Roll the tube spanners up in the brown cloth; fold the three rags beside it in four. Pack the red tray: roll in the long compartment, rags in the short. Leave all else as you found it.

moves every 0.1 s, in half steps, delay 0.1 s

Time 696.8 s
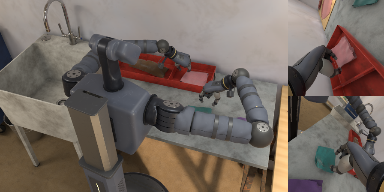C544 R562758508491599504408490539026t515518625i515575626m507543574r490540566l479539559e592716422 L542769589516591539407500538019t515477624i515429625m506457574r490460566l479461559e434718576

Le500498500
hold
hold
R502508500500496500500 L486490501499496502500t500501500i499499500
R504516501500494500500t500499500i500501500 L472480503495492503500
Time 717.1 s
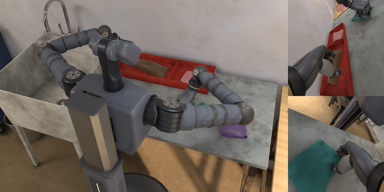C544 R540782515506600504425507434017t516524623i516568624m506544571r490540563l479539557e589733463 L467749589509599508400509502024t515480624i515426625m506457574r490460566l479461559e364711563

R495500497t500505500i500495500m500500497r500500497l501501498
R497500497t500504500i500496500m500500497l501501498
R497500497501500498500t500504500i500496500m500500497r500500497l500500498
R497500497m500500497r500501497l500500498
R497498497l500501498
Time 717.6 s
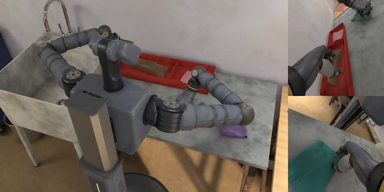C544 R539782514507600506425509434007t516531623i516562624m506543566r490540559l479540554e589733462 L467749589509599508400509502024t515480624i515426625m506457574r490460566l479461559e364711563

R497500497m500501499r500502499l500501499
R498500499t499499500i499501500m500501502r500501501l500501501
Rt499494501i499506501m500500505r500499505l500499504
Rr500499504
hold
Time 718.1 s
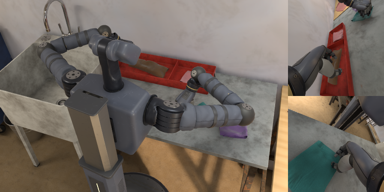C544 R539782513507600506425509434013t515527624i515567625m506544569r490540562l479540556e589733462 L467749589509599508400509502024t515480624i515426625m506457574r490460566l479461559e364711563

Rm500500502r500500502l500500502
Rt500498500i500502500m500500502
R500500500501500498500i500502500m500500502r500500502l500500502
R502498501503500497500t500498500i500502500m500500502r500500502l500500502
R502498501505500495500t500496500i500503500m500500502
R504498501505500495500t500497500i500502500m500500502r500500502
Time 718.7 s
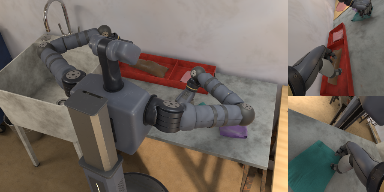C544 R539782514509599508425512435019t515523624i515570625m507543572r490540565l478540559e590732462 L467749589509599508400509502024t515480624i515426625m506457574r490460566l479461559e364711563

R505498503t500494500i500505500m500500502
R505498505501500498500t500498500i500502500
R505500505500500500500t500494500i500506500
R505500505499500502500t500498500i500502500
R505500505495500505500t501493500i500507500
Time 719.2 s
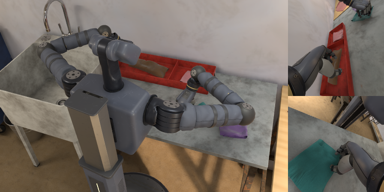C544 R540782515510599509425514435027t515518624i515576625m507543574r490540566l478540559e590732462 L467749589509599508400509502024t515480624i515426625m506457574r490460566l479461559e364711563

R505502505493500506500
R505502503495500505500t500496500
R502502501495500505500t500498500
R500500502495500505500
R500502502497500505500
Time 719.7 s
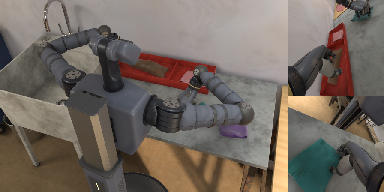C544 R541782516504600504425506434035t515512624i515581625m507543574r490540566l478540559e589733463 L467749589509599508400509502024t515480624i515426625m506457574r490460566l479461559e364711563

R502502500497500505500
R502502500495500505500
hold
R500502500497500503500
R500502500
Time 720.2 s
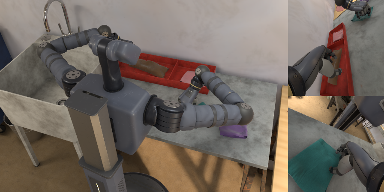C544 R541782516501600500425501434036t515512624i515582625m507543574r490540566l478540559e589733464 L467749589509599508400509502024t515480624i515426625m506457574r490460566l479461559e364711563

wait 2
Rt500503500i500498500
R498502499t500507500i500494500m500500498r500500498l501500499
R497502497t500503500i500498500m499500500r499500500l501499500
R497502497t500507500i500495500m500500499r500500499l501500499
R495504497t500501500i500499500m500500501r500500501l500500501
